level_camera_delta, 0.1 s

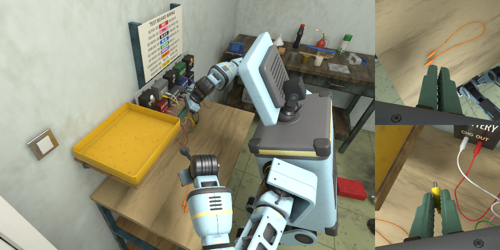R -34 713 869, -58 80 -11, -18 -1 98, 11. L 15 705 486, -17 90 41, 92 0 39, 4. Base. Camera 981, 0 66 75, 100 -1 0

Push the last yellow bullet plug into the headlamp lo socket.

R480480520499537502489 L500499500500500500503 B500500500
